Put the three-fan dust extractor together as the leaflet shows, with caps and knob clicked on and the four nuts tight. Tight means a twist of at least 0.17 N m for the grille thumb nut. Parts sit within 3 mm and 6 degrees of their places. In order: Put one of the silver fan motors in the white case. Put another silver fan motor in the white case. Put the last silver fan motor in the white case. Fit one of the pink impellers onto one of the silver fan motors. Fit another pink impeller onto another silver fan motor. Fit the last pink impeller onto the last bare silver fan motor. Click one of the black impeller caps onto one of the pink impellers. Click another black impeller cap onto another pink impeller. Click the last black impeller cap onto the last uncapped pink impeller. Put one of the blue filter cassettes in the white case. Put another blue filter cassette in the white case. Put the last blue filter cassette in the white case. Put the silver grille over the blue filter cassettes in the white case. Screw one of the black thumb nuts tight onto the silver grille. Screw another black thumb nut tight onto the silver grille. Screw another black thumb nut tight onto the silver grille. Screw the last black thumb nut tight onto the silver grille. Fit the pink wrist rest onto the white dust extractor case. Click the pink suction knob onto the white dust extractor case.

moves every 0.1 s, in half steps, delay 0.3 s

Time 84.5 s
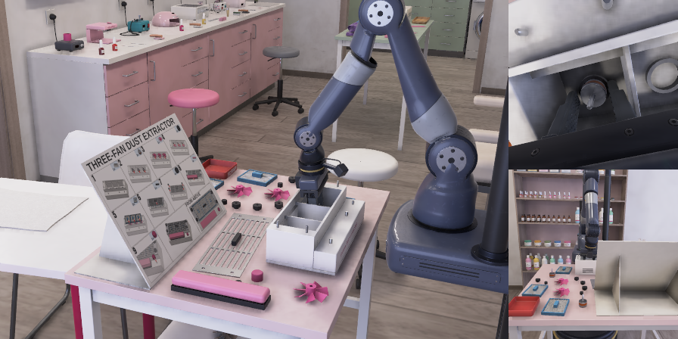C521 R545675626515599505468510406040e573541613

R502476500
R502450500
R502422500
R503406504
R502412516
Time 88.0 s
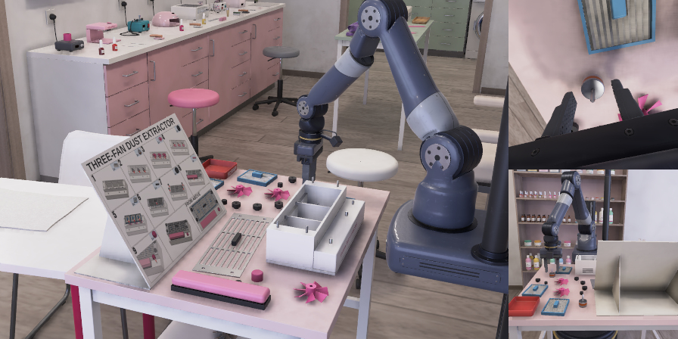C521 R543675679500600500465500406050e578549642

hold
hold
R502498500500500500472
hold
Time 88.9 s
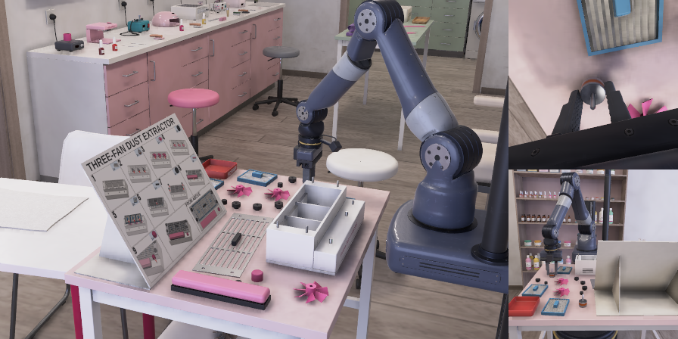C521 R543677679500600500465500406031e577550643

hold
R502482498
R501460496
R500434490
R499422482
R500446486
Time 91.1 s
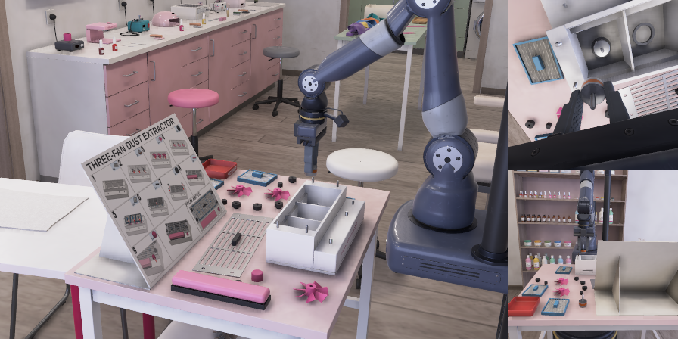C521 R539645630500600501465501406030e599531607

R493522416
R495534442
R498538472
R499524492
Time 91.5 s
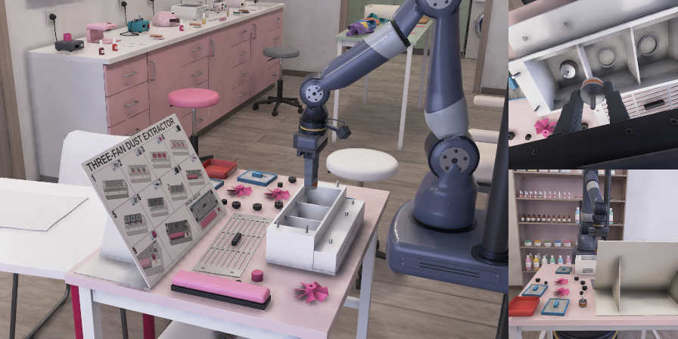C521 R537647609500600501465501406030e599531603

hold
R502500500
hold
R500502502
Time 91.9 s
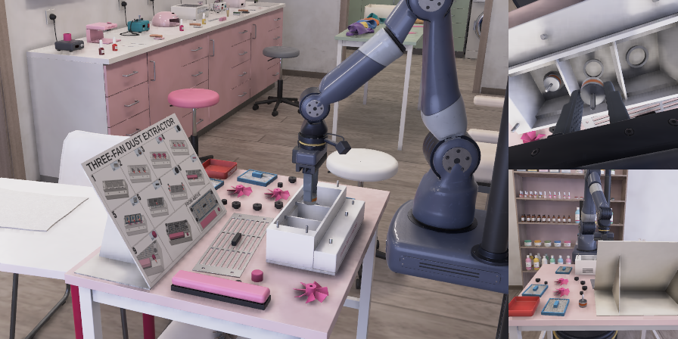C521 R537653605500600500465500406030e594532602

R500514502
R500528500
R500538498
R500542500
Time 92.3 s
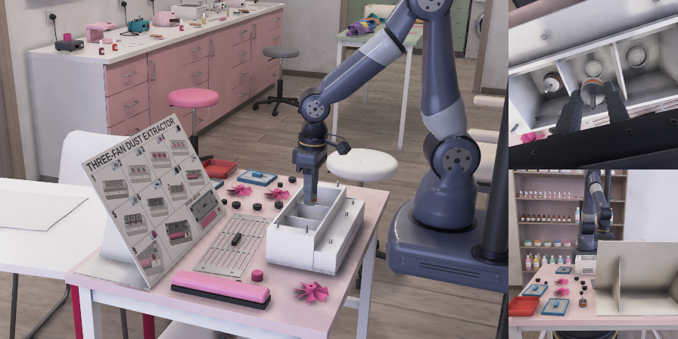C521 R537654605500600500465500406030e593532602

R502544502
R502544502
R500542500
R500540500
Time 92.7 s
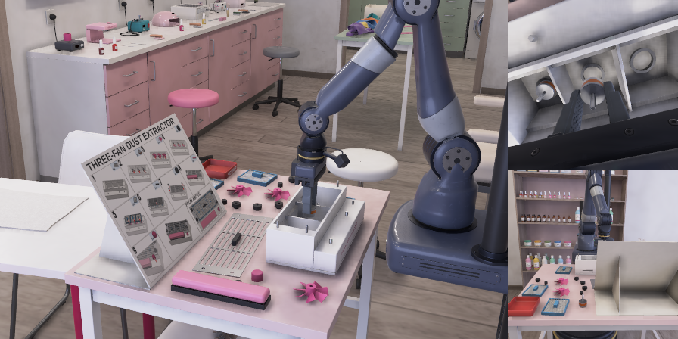C521 R536662605500600500465500406030e587534602

R502528500
R502512502
R502506502
R500508502
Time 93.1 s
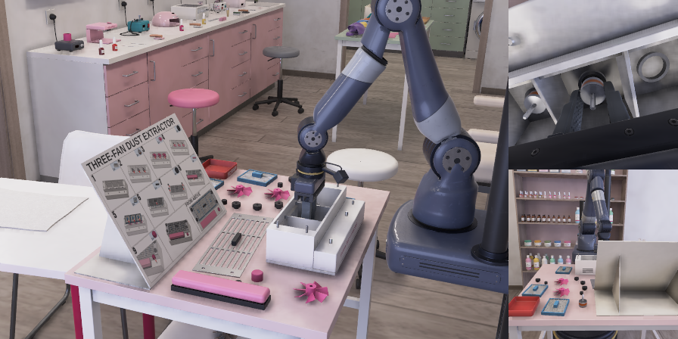C521 R536672605500600500465500406030e577539603

R500510500
R502512500
hold
hold
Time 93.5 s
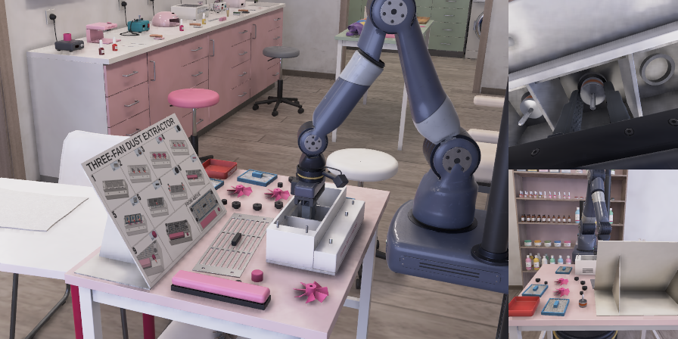C521 R536674605500600500465500406030e575539603

R502502500500500500514
hold
R500502502
R500500502
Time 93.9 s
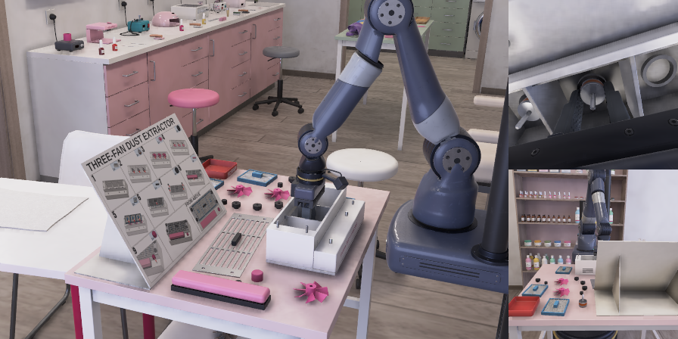C521 R537675605500600500465500406030e574540603

hold
hold
R502478500
R502454500
R502430502
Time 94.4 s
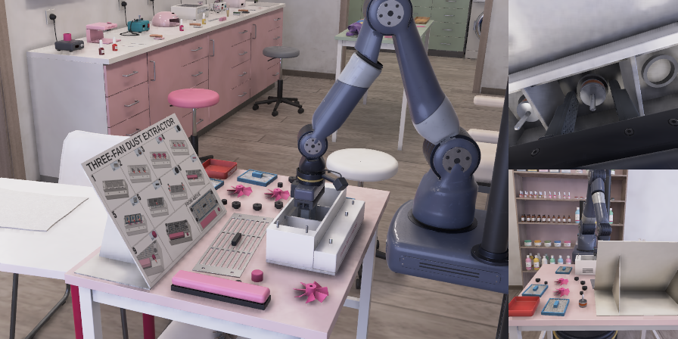C521 R536675605500600500465500406044e574540603

R499418504
R487428518500496500500
R473452536500492502500
R454474558500486502500
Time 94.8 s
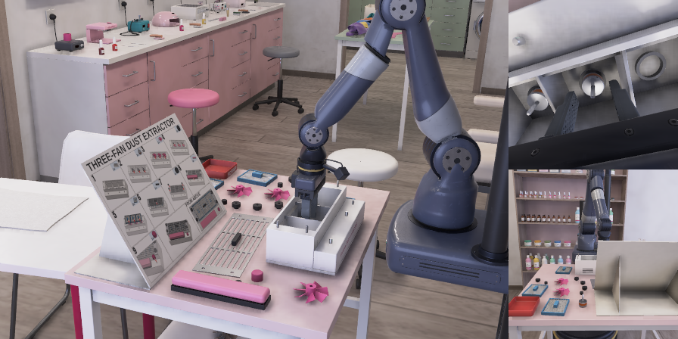C521 R537666605500600500465500406044e582536602

R440490574501478504506
R434502583503470506500
R434506583503466506500
R433508579501466506500
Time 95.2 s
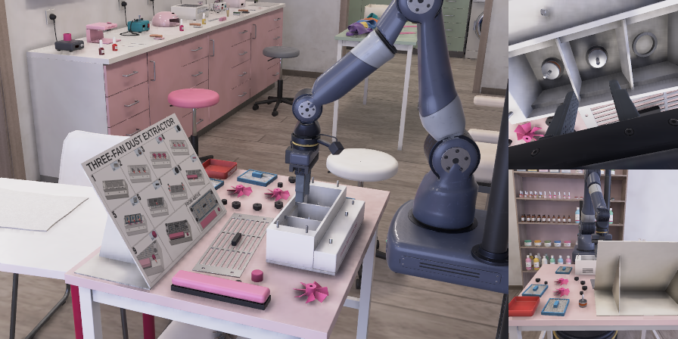C521 R531654613499600500471500404044e589534605

R432510573501466506500
R428510570501464508500
R426508562499464508500
R424508558499464508500
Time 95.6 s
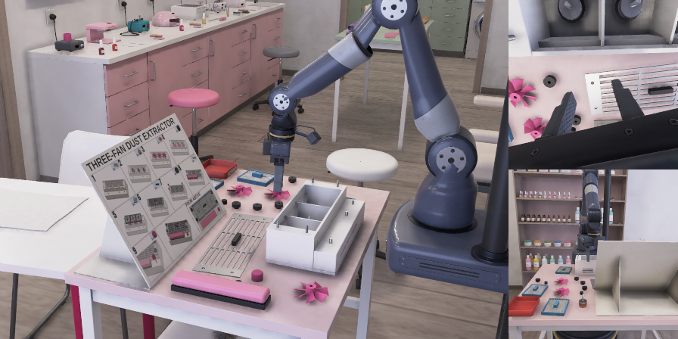C521 R514656632494600500497499400050e576540614

R421508554499464508500
R416510549499464506500
R412508546499464506500
R407508542499466506500
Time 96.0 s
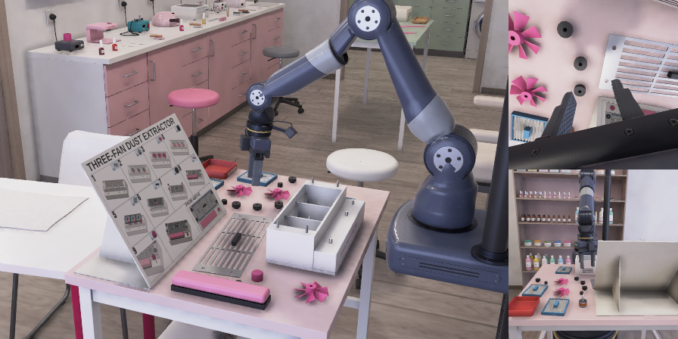C521 R500658644490599497521499402050e568546621

R405508541497468507500
R405512539497472507500
R409514538497474507500
R432518529499482504500
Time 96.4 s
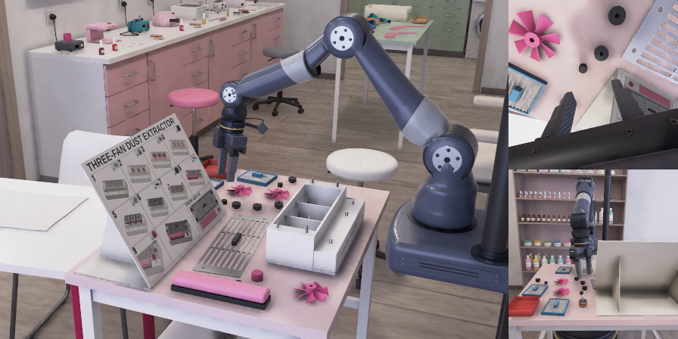C521 R480660654487599493547500412050e555560628

R458520518501492504500
R481510507
R494502503500500502500
R500498500
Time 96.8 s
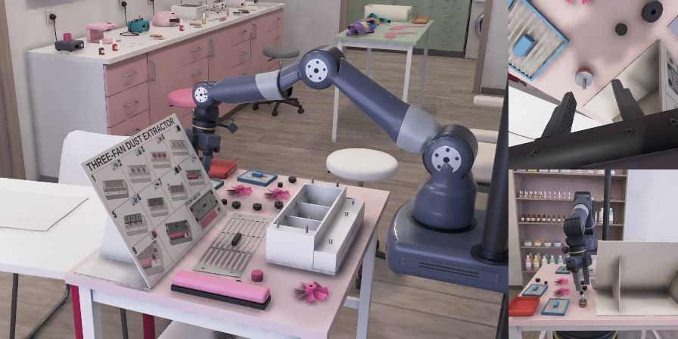C521 R461664663486598488563499423050e542582635

hold
R502500500
R502514500
R502528500
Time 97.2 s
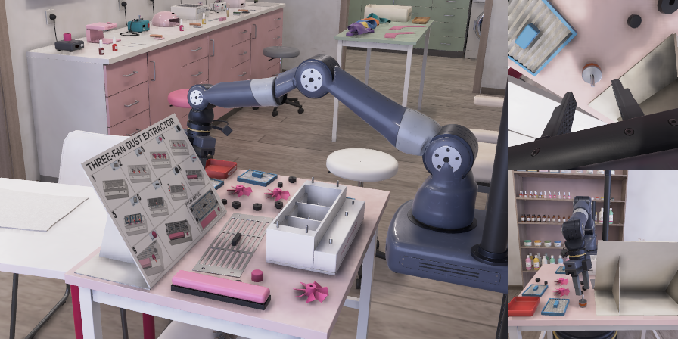C521 R459665663485598488564500423050e542584636

R502532500
R502526500
R502514500
R502504500
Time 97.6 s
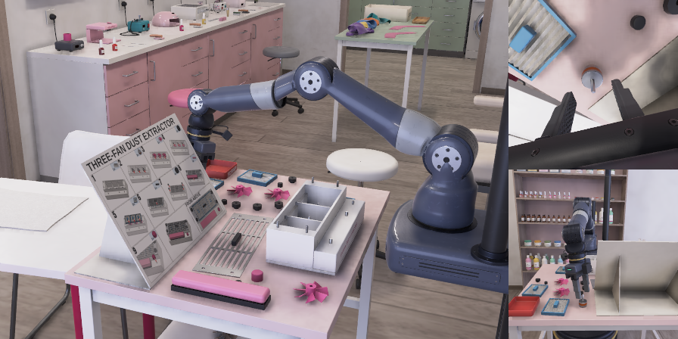C521 R459670663485598488564500423050e541586636

hold
hold
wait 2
R502496502
hold
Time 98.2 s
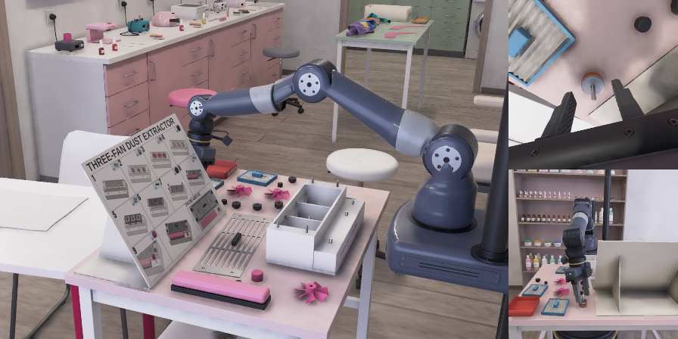C521 R459672663485598488563500423050e540587636

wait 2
R504508499
R504518499
R502524500
R500522500
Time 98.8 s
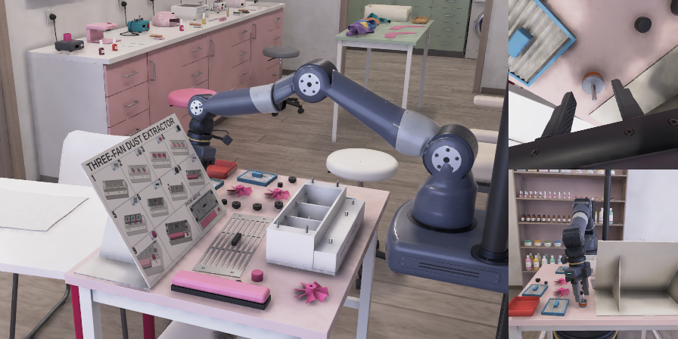C521 R459673663485598488563500423050e540587636

R502512500
hold
R502498500
hold
